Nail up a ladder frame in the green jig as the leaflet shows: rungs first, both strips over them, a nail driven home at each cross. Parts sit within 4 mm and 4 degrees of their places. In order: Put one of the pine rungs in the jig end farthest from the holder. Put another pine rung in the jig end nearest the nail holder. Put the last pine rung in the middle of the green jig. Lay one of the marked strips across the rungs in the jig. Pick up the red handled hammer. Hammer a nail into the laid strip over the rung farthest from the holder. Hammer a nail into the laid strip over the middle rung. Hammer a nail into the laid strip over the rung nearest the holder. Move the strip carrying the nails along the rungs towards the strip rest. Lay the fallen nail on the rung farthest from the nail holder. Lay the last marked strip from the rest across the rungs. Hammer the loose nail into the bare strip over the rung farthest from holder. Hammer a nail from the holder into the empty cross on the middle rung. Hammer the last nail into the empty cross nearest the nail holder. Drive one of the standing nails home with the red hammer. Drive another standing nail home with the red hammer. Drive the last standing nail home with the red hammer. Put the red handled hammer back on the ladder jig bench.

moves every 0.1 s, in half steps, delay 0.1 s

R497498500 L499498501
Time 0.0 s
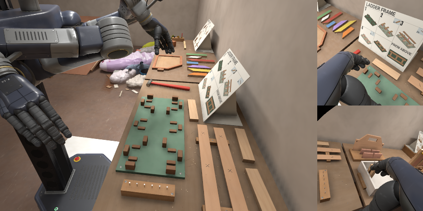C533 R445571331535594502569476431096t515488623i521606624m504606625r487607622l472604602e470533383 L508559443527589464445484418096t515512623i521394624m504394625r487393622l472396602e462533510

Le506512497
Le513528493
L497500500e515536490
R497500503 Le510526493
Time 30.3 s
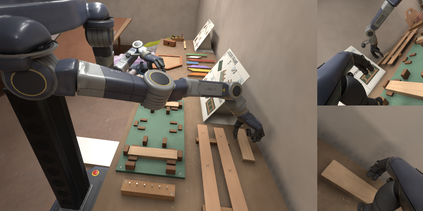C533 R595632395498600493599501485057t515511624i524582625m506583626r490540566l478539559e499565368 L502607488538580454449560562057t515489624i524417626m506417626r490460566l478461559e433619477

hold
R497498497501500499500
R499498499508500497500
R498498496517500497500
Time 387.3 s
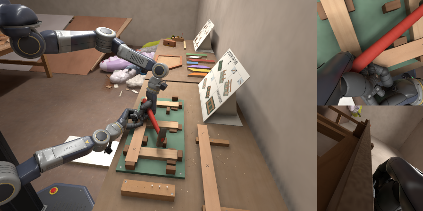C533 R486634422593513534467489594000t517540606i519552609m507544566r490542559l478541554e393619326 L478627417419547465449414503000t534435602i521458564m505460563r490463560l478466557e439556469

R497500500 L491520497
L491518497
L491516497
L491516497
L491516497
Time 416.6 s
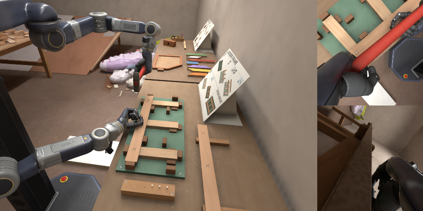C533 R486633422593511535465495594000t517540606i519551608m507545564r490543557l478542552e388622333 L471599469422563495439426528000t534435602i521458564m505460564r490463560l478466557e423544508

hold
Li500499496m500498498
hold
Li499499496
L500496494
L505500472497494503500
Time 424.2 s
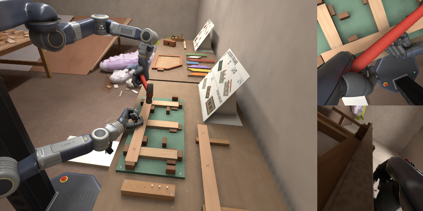C533 R486633422593512535465495594000t517540606i520552608m507544566r490542559l478541554e388622333 L467602452424556469439421507000t535435602i521458564m506461563r490463560l478466557e424546508

L467484563497504489500i500499496
Ri500496498 L476488546498502490500m500498499
Rm500500499 L486492526
Rt501503499m500501499r499500499 L495494509
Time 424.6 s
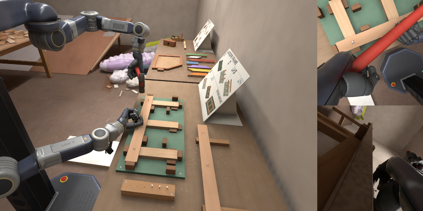C533 R486633422593512535465495594000t517540606i519551608m507544567r490542559l478541554e388622333 L462600465427562471434426508000t535435602i521458564m505460564r490463560l478466557e410543513

Rm500501499l501500499 L499496499
hold
Rm500500499
L499498499496500496500m500498499
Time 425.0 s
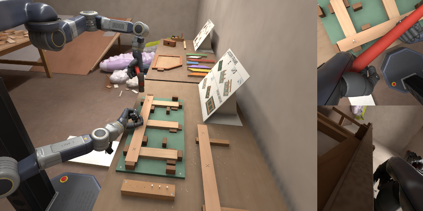C533 R486633422593512535465495594000t517540606i519551608m507544566r490542559l479541553e388622333 L461600466427562471434425508000t535435602i521458564m505460564r490463560l478466557e409543514

L504496493493504496500
L511494486487508496500
L521494478484512496500r499493493
L525494477482512496500
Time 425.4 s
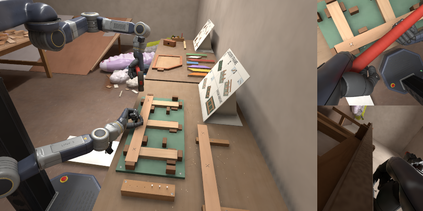C533 R486633422593512535465495594000t517540606i519551608m507544565r490542559l479541553e388622333 L463599464426561471434427514000t535435602i521458564m505460564r490463560l478466557e411545513

L524494478482512496500
L517494483486510495500
L508496488r500493492
L501496496494502497500
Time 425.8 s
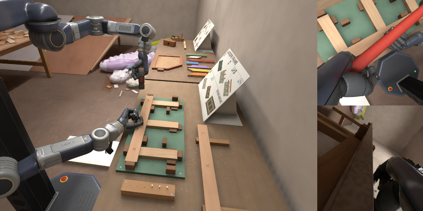C533 R486633422593512535465495594000t517540606i519551608m507544565r490542559l479541553e388622333 L468599460425560472434429526000t535435602i521458564m505460564r490463560l478466557e417548511

L499496499496500499500
Li500500496
hold
hold
hold
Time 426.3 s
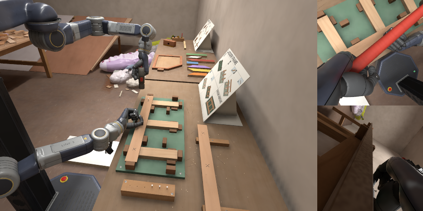C533 R486633422593512535465495594000t517540606i519551608m507544565r490542559l479541553e388622333 L468599460424559472435429527000t535435602i521458564m506460564r490463560l478466557e417549511

R500498500 Lm500498498
hold
hold
Rt501502499i501497498m500500501
hold
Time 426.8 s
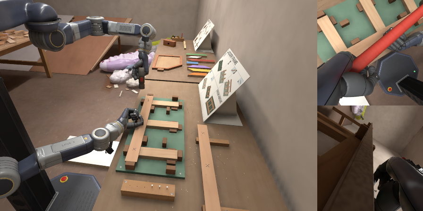C533 R487633423593512535465495594000t517540606i519551608m507544565r490542559l479541553e388622333 L468599460424559472435429527000t535435602i521458564m506460564r490463560l478466557e417549511

Rr500500501l500500501 Lr499493492
hold
Rt500503499i500496498
R498498496500500503500r500500499l501500499
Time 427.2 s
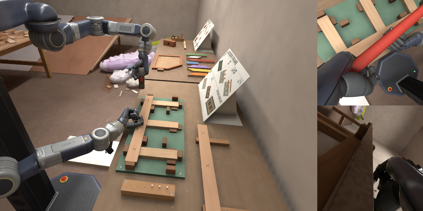C533 R487633423593512535465495594000t518540606i520551608m507544566r490541559l478541554e388622333 L468599460424559472435429527000t535435602i521458564m506460564r490463560l478466557e417549511

R497496494502500507500 Lr499494491
R497496494502502507500t501502499i501497498r500501500l501500500
R497496497502502507500m500500501r500500501l500500501
R497498497502500504500
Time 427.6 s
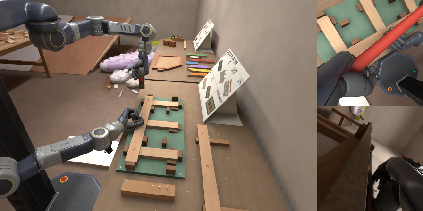C533 R487633422593515535466493594000t517540606i519551608m507544566r490542559l479541553e388622332 L468599460424559472435429527000t535435602i521458564m506460564r490463560l478466557e417549511

R497500497
Rm500500501r500500501 Lm499497499
R499500499 Li500499496
Rl501500501 Lr500493492
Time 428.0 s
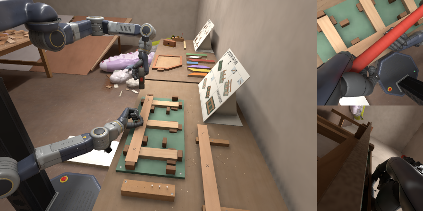C533 R486633422592517535466491594000t518540606i520551608m507544567r490541560l478541554e388622332 L468599460424559472435429527000t535435602i521458564m505460564r490463560l478466557e417549511

Lm500498498
hold
hold
Rt500503499l500500499 L469628515541480503500e489512503
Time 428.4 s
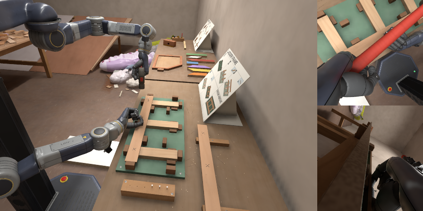C533 R486633422592517535466492594000t517540606i520551608m507544568r490542561l479540555e388622332 L468599460424559472435429527000t535435602i521458564m505459565r490463560l478466557e417549511

Ri500496497m500500499r500500499 L445728528575466505500m501499497e503528497
Ri500497498 L479562505518492501500e500508500
L539330471443524493500i500499496e497478503
L540318472440524490500r499493492e503478500
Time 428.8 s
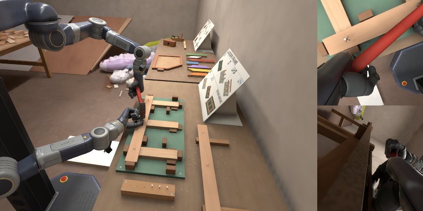C533 R487634422592517535466492594000t517540606i519551608m507544567r490541560l478540554e388622332 L463622463425562479436423500000t535435602i521458564m506459564r490463560l478466557e417551511

Rt501503498i501496498r500500499 L512422487470512494500m500500497
Rm500500499l500500499
hold
Rt501504498r500501499
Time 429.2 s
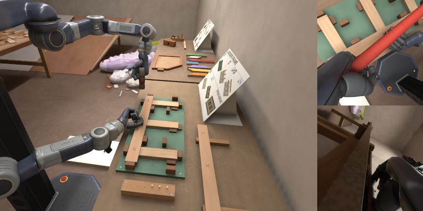C533 R486633422592517535466492594000t517540606i520551608m507544567r490541559l478540554e388622332 L468599459424559472435428526000t535435602i521458563m506459564r490463560l478466557e418548511

hold
Rm500500499 L493518502504496498500i500499497
L468628516542482502500e489514503
L447714527571470504500e501528499
